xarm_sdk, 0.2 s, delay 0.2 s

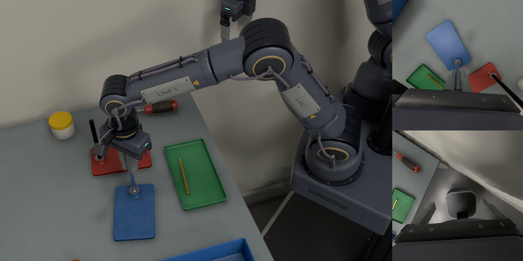R 445 22 210, 0 0 -100, 0 -100 0, 110. L 434 516 115, 0 0 -100, 100 7 0, 12. Camera -110 1005 975, 40 -57 -72, -82 -57 -1
right.set_servo_cartesian([445.0, 21.9, 209.7, 179.9, 0.1, 0.1])
right.set_gripper_position(850)
left.set_servo_cartesian([434.3, 516.0, 115.2, 180.0, -0.2, 93.8])
left.set_gripper_position(90)

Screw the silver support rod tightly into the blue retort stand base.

right.set_servo_cartesian([444.9, 21.7, 209.8, 180.0, 0.0, 0.1])
left.set_servo_cartesian([434.1, 515.1, 113.9, 180.0, -0.1, 43.5])
left.set_gripper_position(0)
